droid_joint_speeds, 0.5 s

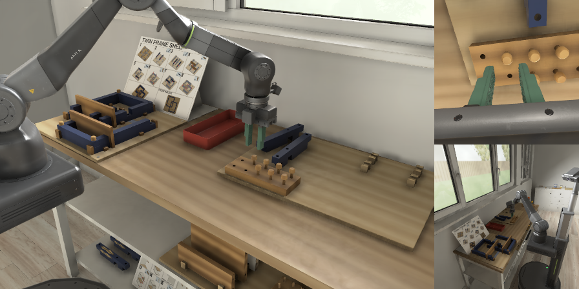R joints 34 60 57 0 64 -34, 561 -417 106, 0 0 -100, 0 -100 0, 30. Torso joints 475. Base. Camera -293 -989 609, 69 58 -44, 64 -77 0

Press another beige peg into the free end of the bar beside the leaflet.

[0.00, 0.09, 0.01, 0.00, -0.10, 0.00, 0.72, 0.000, 0.000, 0.000, 0.000]
